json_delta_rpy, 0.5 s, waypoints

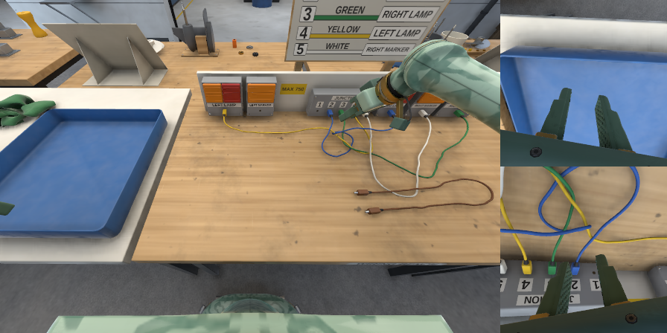R 632 -300 94, 45 19 -87, -40 92 -1, 30. L 324 472 127, 15 -3 -99, 19 98 0, 30. Base. Head 0 53. Camera 192 0 427, 60 0 -80, 0 -100 0

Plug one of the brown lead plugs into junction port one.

{"right": {"position": {"x": -121.6, "y": -22.7, "z": -1.9}, "rotation": {"roll": 0.6, "pitch": 0.0, "yaw": 34.4}}, "left": {"position": {"x": -0.1, "y": 0.0, "z": 0.1}}}
